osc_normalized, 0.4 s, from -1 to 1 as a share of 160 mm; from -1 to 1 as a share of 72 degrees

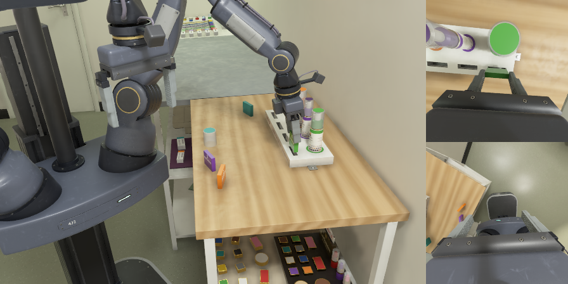R 373 56 309, 0 0 -100, 0 -100 0, 110. L 359 517 83, 10 13 -99, 81 -58 0, 53. Base. Camera 925 -224 564, -69 54 -48, 64 76 -5

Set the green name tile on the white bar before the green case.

[0.000, 0.000, 0.000, 0.000, 0.000, 0.000, -1.00, -0.004, 0.001, -0.023, 0.000, 0.000, 0.000, 0.22, 0.000, 0.000, 0.000]
